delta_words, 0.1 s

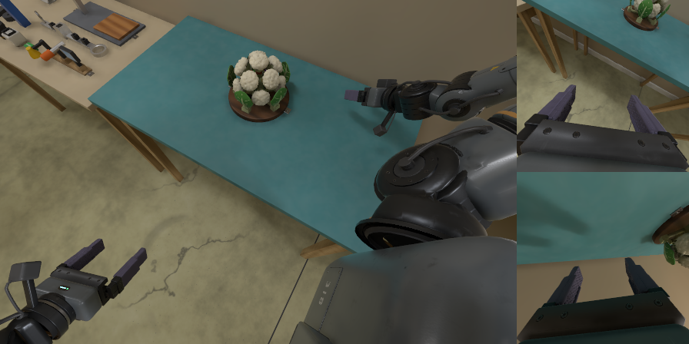R 325 513 503, -22 65 73, -98 -16 -15, 78. L -297 483 32, 19 66 73, 98 -7 -19, 94. Base. Camera 608, 0 91 41, 100 0 0

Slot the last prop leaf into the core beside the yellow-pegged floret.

R right 49 down 14 near 4 tipnear 3 cw 11 tipright 10 close 1 L right 0 B500500500
